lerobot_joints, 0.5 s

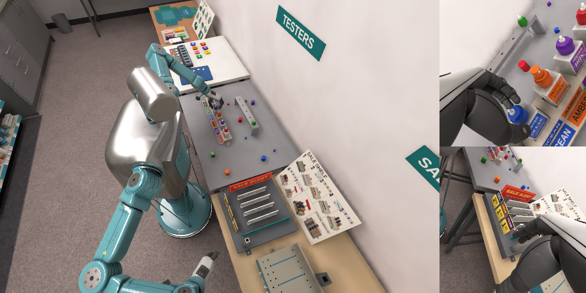R joints 124 116 -114 108 113 -81 -67, 280 -484 188, 0 0 -100, 51 86 0, 96, tips 15 -12 123, 21 106 124, 4 106 125. L joints 70 118 -105 127 47 -20 39, 271 490 97, 0 0 -100, -100 -4 0, 35, tips 15 -22 124, 24 -72 125, 6 -72 125. Torso joints 342. Base. Camera 355 -535 1114, -4 56 -83, 100 4 -2
{"right_j1.pos": 124.1, "right_j2.pos": 115.7, "right_j3.pos": -113.5, "right_j4.pos": 107.5, "right_j5.pos": 113.1, "right_j6.pos": -80.5, "right_j7.pos": -67.0, "right_grip.pos": 100, "right_thumb_x.pos": 15.0, "right_thumb_y.pos": -12.0, "right_thumb_z.pos": 123.1, "right_index_x.pos": 21.2, "right_index_y.pos": 105.6, "right_index_z.pos": 124.3, "right_middle_x.pos": 4.0, "right_middle_y.pos": 106.3, "right_middle_z.pos": 125.3, "left_j1.pos": 70.0, "left_j2.pos": 117.8, "left_j3.pos": -104.6, "left_j4.pos": 127.2, "left_j5.pos": 47.3, "left_j6.pos": -19.5, "left_j7.pos": 38.7, "left_grip.pos": 37, "left_thumb_x.pos": 15.4, "left_thumb_y.pos": -21.5, "left_thumb_z.pos": 124.2, "left_index_x.pos": 23.8, "left_index_y.pos": -71.6, "left_index_z.pos": 124.9, "left_middle_x.pos": 6.3, "left_middle_y.pos": -71.7, "left_middle_z.pos": 125.5, "t1.pos": 341.8, "forward.pos": 0.0, "left.pos": 0.0, "turn_left.pos": 0.0}

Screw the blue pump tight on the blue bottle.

{"right_j1.pos": 124.0, "right_j2.pos": 115.6, "right_j3.pos": -113.6, "right_j4.pos": 107.5, "right_j5.pos": 113.1, "right_j6.pos": -80.4, "right_j7.pos": -67.0, "right_grip.pos": 100, "right_thumb_x.pos": 15.0, "right_thumb_y.pos": -12.0, "right_thumb_z.pos": 123.1, "right_index_x.pos": 21.2, "right_index_y.pos": 105.6, "right_index_z.pos": 124.3, "right_middle_x.pos": 4.0, "right_middle_y.pos": 106.3, "right_middle_z.pos": 125.3, "left_j1.pos": 81.8, "left_j2.pos": 118.9, "left_j3.pos": -112.7, "left_j4.pos": 131.7, "left_j5.pos": 34.0, "left_j6.pos": -33.2, "left_j7.pos": 58.7, "left_grip.pos": 37, "left_thumb_x.pos": 15.1, "left_thumb_y.pos": -21.1, "left_thumb_z.pos": 124.2, "left_index_x.pos": 23.8, "left_index_y.pos": -71.4, "left_index_z.pos": 124.9, "left_middle_x.pos": 6.3, "left_middle_y.pos": -71.5, "left_middle_z.pos": 125.5, "t1.pos": 342.2, "forward.pos": -0.2, "left.pos": 0.2, "turn_left.pos": 0.0}
